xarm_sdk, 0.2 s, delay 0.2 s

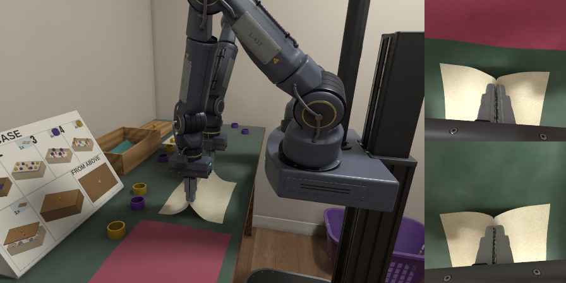R 374 -16 63, 1 0 -100, -100 0 -1, 2. L 372 208 62, 0 0 -100, 100 0 0, 2. Base. Camera 143 874 464, 23 -92 -32, -97 -25 2
right.set_servo_cartesian([374.1, -15.8, 62.5, -179.7, -0.1, -90.2])
right.set_gripper_position(14)
left.set_servo_cartesian([372.2, 207.7, 62.2, -179.9, -0.2, 90.2])
left.set_gripper_position(14)
base.move(0.0, 0.0, 0.0)

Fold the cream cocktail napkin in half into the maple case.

right.set_servo_cartesian([376.5, -16.6, 126.8, -180.0, 0.3, -90.3])
right.set_gripper_position(4)
left.set_servo_cartesian([374.6, 207.7, 125.8, -179.5, 0.0, 90.2])
left.set_gripper_position(0)
